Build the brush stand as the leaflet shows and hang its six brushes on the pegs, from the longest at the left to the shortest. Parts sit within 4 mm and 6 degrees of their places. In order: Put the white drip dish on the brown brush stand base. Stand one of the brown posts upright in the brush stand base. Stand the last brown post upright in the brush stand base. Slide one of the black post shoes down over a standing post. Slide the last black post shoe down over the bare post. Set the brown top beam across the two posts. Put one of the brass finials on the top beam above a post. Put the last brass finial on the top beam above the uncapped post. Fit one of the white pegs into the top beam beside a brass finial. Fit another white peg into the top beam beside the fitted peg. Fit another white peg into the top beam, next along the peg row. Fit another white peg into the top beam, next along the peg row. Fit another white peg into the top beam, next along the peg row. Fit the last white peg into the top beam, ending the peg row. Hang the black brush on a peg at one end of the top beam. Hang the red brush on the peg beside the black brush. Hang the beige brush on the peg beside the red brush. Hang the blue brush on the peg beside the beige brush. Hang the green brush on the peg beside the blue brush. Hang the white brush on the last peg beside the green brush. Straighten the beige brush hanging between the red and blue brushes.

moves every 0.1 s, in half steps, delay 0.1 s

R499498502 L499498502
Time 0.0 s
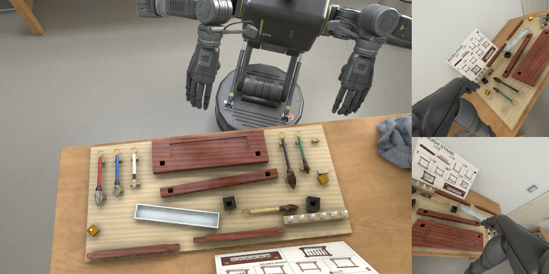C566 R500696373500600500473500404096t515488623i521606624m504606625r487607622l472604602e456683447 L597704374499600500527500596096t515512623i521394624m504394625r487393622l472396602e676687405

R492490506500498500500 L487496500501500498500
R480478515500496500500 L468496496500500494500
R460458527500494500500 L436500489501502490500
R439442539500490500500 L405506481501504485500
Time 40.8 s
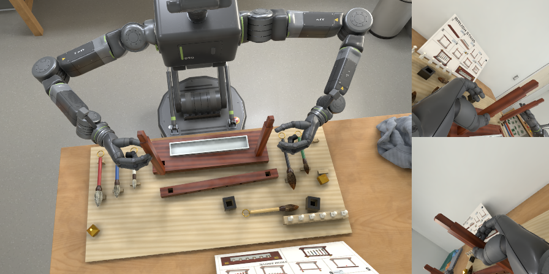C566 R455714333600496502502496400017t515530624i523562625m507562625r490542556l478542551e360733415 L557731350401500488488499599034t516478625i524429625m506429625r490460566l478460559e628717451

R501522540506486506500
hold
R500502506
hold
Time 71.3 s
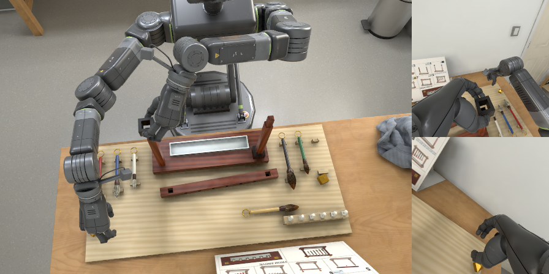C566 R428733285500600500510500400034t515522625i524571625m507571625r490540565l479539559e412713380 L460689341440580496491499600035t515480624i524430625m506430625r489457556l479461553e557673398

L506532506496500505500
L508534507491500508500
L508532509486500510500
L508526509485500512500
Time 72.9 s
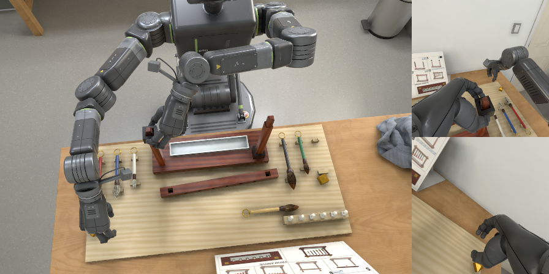C566 R428733285500600500510500400034t515522625i524571625m507571625r490540565l479539559e412713380 L460701341438578493491501600035t515480624i524430625m506430625r489457556l479461553e562676396

L501512503
L503528503
L503552503
L503568503502500501500e504522487
L501584503
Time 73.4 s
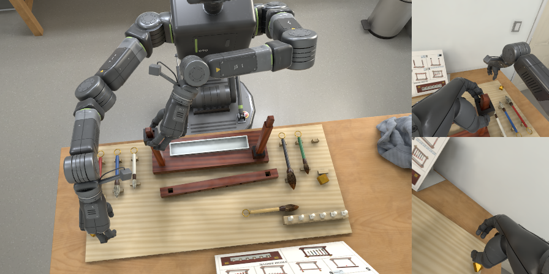C566 R428733285500600500510500400034t515522625i524571625m507571625r490540565l479539559e412713380 L460706341438578493491501600035t515480624i524430625m506430625r489457556l479461553e563678394

L502590501
L502594501501500498500
L502594501e494542479
L501594503503500499500e496538482
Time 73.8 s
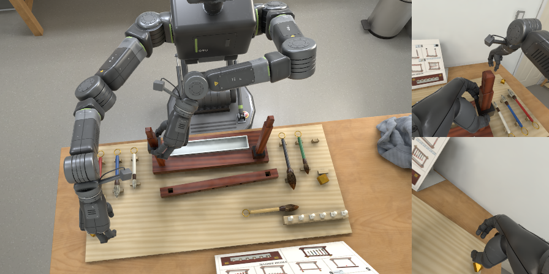C566 R428733285500600500510500400034t515522625i524571625m507571625r490540565l479539559e412713380 L460724340438578494491500600035t515480624i524430625m506430625r489457556l479461553e564685391

L501594504e493542483
L501592503503500499500e493544483
L501584503
L503580503
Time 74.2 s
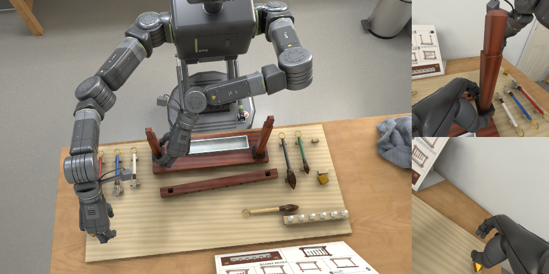C566 R428733284500600500510500400034t515522625i524571625m507571625r490540565l479539559e412712381 L460742340439579495491499600035t515480624i524430625m506430625r489457556l479461553e563692388

L501562503
L501542503
L501526503
L501514503
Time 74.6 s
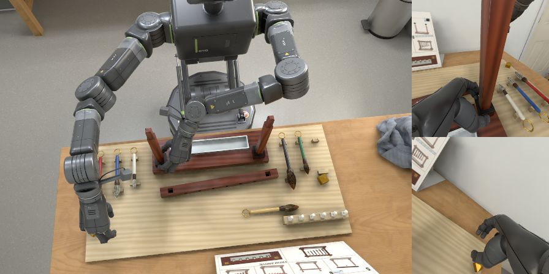C566 R428733284500600500510500400034t515522625i524571625m507571625r490540565l479539559e412713380 L460756341439579496491499600035t515480624i524430625m506430625r489457556l479461553e562700385

L502506501
L503502503
hold
hold
hold
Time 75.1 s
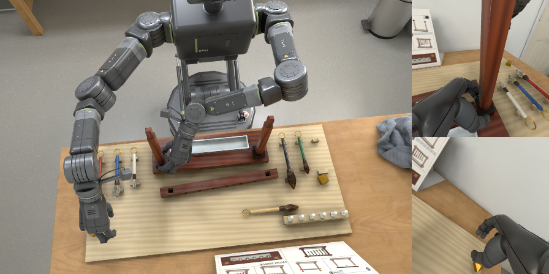C566 R428733285500600500510500400034t515522625i524571625m507571625r490540565l479539559e412713380 L460758341439579496491499600035t515480624i524430625m506430625r489457556l479461553e562702385

R503480503 L501500503t501492499i500504499m500503499
R503460503 Lt499500500i500501500m500501500
R503432503 Lt500501500i500499500m500499500
R501420503 L501498503t500501500i500498500m500498500
R501424503 L501496503t500502500i500498500m500498500
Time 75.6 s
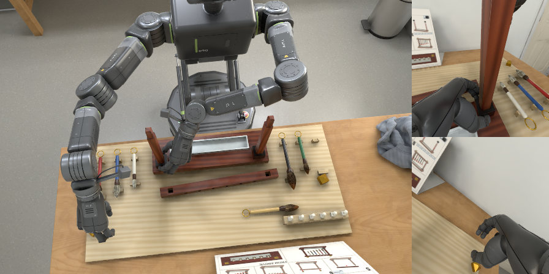C566 R428727284500600500510500400034t515522625i524571625m507571625r490540565l479539559e414709380 L460758341439579496491499600038t515482625i524429625m506429625r489457556l479461553e562702385

R501442504 L504494501t500503500i500497500m500497500
R501468504 L506490502t500507500i500492500m500492500r500500503l500500502e499492502
L510486501t500504500i499493500r500501504l500500503e503488503
L516476503r500502507l500501503
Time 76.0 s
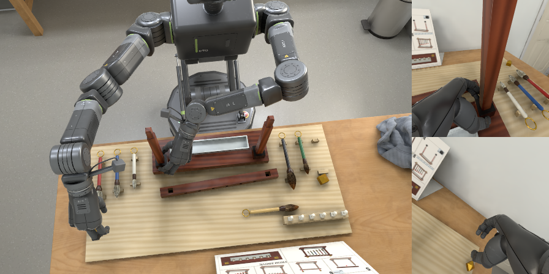C566 R428716285500600500510500401034t515522625i524571625m507571625r490540565l479539559e420701379 L461758341439579496491499600045t515485625i524425625m506425625r490458557l479461553e563702385

L524470504l501500502
L530462506r500499503l501500502
R503496505 L534462505497504501500r500500502
L537468508489512507500r500500502l500500502
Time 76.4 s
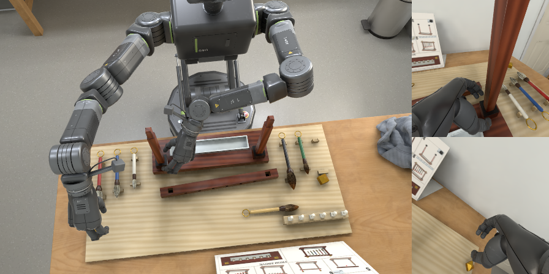C566 R428716284500600500510500400034t515522625i524571625m507571625r490540565l479539559e421700379 L464753341439579495491499600052t515487624i523420625m506420625r490459563l479461557e567698386

L544474508480520510500e568506510
L555480506470530513500r500500502e592526514
L567482501462534513500r500501501l501500501e603538520
L583484490463528504500e599530527
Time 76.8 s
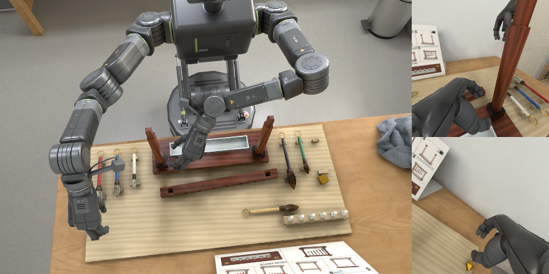C566 R428716285500600500510500400034t515522625i524571625m507571625r490540565l479539559e421700379 L472747342434575494503511599052t515487624i523420625m506420625r490459565l478461559e579698388

L589480479469516492500
L587482468483500475500
L580490463497486463500
L566500461511474455500e452388524
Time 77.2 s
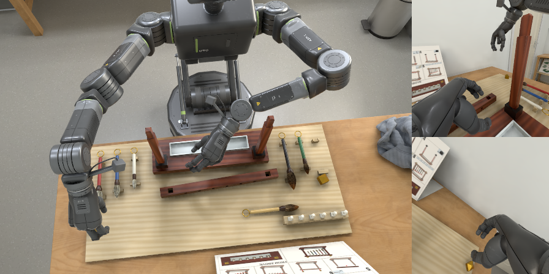C566 R429716284500600500510500400034t515522625i524571625m507571625r490540565l479539559e420700379 L489745338436576487516530594052t515487624i523420625m506420625r490460566l479462559e595699394

L554508463518468453500e425394517
L546520465521466450500e410422506
L540526467522466453500e422472489
L535540472526466454500e432520469
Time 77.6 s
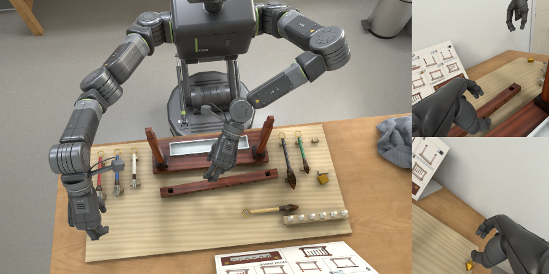C566 R428715285500600500510500400034t515522625i524571625m507571625r490540565l479539559e420700379 L501747330465592485505518598052t515487624i523420625m506420625r490460566l479462559e584680398

L532546475527468458500e440548459
L523542482522474465500e449550464
L516532489515482475500e460540474
L508516496507490485500
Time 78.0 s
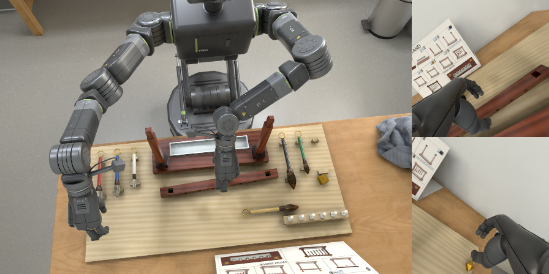C566 R428716284500600500510500400034t515522625i524571625m507571625r490540565l479539559e421700379 L508756325494600497487502599052t515487624i523420625m506420625r490460566l479462559e573685392

R503496505
hold
hold
hold
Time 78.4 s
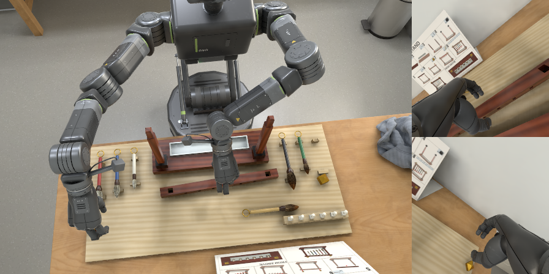C566 R428716285500600500510500400034t515522625i524571625m507571625r490540565l479539559e420700379 L509758324500600501483499598052t515487624i523420625m506420625r490460566l479462559e569687390

hold
hold
R504496506 L502496501
hold
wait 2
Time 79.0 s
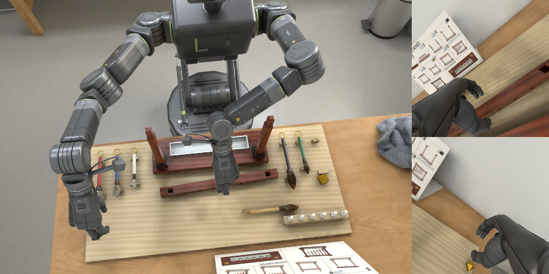C566 R429716285500600500510500400034t515522625i524571625m507571625r490540565l479539559e420700379 L509758324500600500483500599052t515487624i523420625m506420625r490460566l479462559e569687390

L501518503t500497500i500503500m500503500
L499534502t500495500i500505500m500505500
L499536502499502502500t500495500
L502522501t500495500i500505500m500505500
L504512501t500496500i500505500m500505500
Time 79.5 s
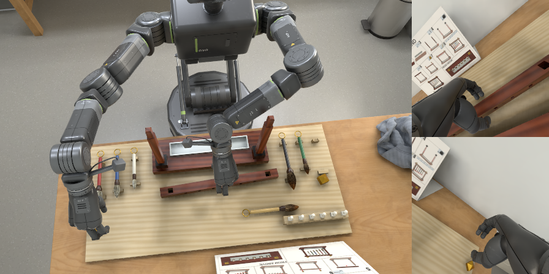C566 R429716285500600500510500400034t515522625i524571625m507571625r490540565l479539559e420700379 L508763324500600500483500599044t515483625i523424625m506424625r490460566l479462559e569690389

L503510503t500496500i500505500m500505500
L501508503t500496500i500505500m500505500
Lt500495500i500505500m500505500
L501500503t500495500i500505500m500505500
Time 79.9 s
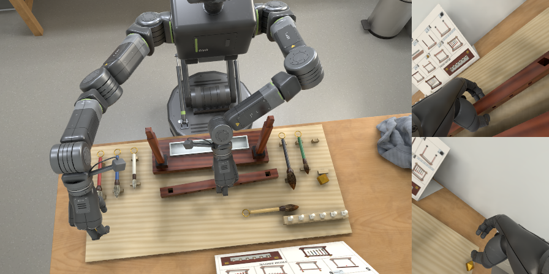C566 R429716285500600500510500400034t515522625i524571625m507571625r490540565l479539559e420700379 L509766324499600500484500599034t515479625i523430625m506430625r490460566l479462559e569692389

L501498503t500495500i500505500m500505500
Lt500495500i500500499m500499500
Lt500491498i500505499m500504499r500500499
Lt501482494i499509497m500508496r500500497l500499498
Lt502475491i498514496m499513495l501500497
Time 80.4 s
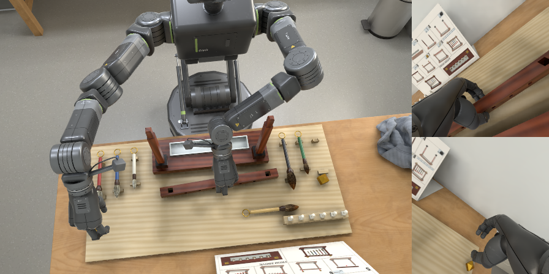C566 R429716285500600500510500400034t515522625i524571625m507571625r490540565l479539559e420700379 L509766324499600500484500599026t515474625i524433625m506433625r490460565l479462559e569692389

Lr500500497l501500497
L501494503t502475492i498514496m499512496r500500497l501499497
L501486503l501500497
L501468503r500500497l500500498
L498444499498500499500r500499497l500500498e495474509
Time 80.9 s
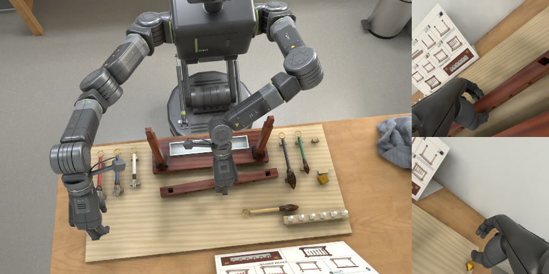C566 R429716285500600500510500400034t515522625i524571625m507571625r490540565l479539559e420700379 L509766324499600500484500599024t515473624i523434625m506434625r490460561l479461555e569692389

L492416499494500498500e491464514
L485388499492502499500e489450522
L484370503490504499500r500499498l500499498e492448525
L485360506488506498500e492446529
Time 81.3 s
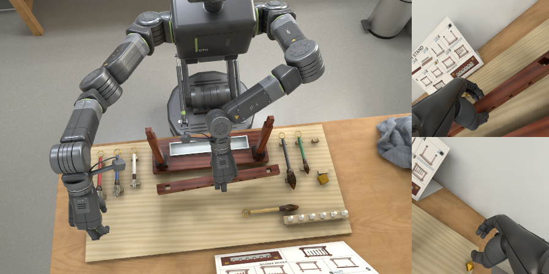C566 R429715285500600500510500400034t515522625i524571625m507571625r490540565l479539559e420700379 L507752323500600497484503599024t515474624i523434625m506434625r490459558l479461553e569685391

L489354509486506497500e496446532
L493354515487506500500r500499499l500499499e495446534
L495354522489506501500e497448535
L497358527490504499500e494452536
